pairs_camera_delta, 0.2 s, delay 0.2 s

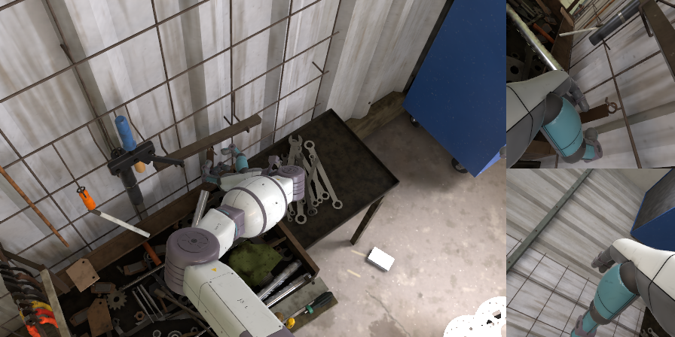R 488 -82 943, -88 -42 20, 47 -76 45, 119, tips 21 -14 152, 30 130 154, 6 130 155. L -114 -38 1549, -56 -65 52, 78 -62 6, 21, tips 24 -29 133, 25 -87 135, 9 -55 93. Camera 1495, 3 -46 -89

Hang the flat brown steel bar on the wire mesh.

R: position x=+0 y=+0 z=+0 thumb thumb_x=+0 thumb_y=+0 thumb_z=+0 | L: position x=+27 y=+6 z=-19 grip=+1 thumb thumb_x=+0 thumb_y=+0 thumb_z=+0 index index_x=+0 index_y=+0 index_z=+0 middle middle_x=+0 middle_y=+0 middle_z=+0
